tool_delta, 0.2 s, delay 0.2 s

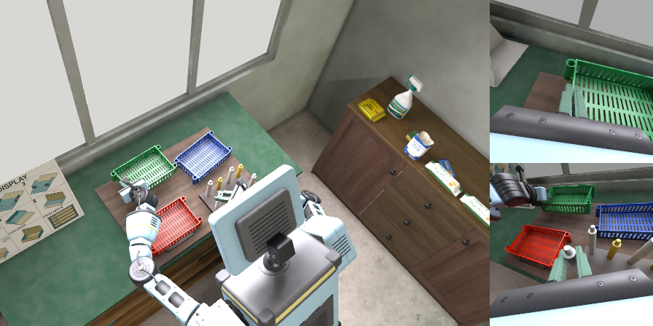R 152 1561 795, -77 57 31, 38 1 93, 17. L -254 1645 864, -57 56 61, 74 1 68, 2. Base. Camera 2545, 14 84 52, 99 -16 0

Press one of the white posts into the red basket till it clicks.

R546422540507500495483 L502420455499500500498 B500500500
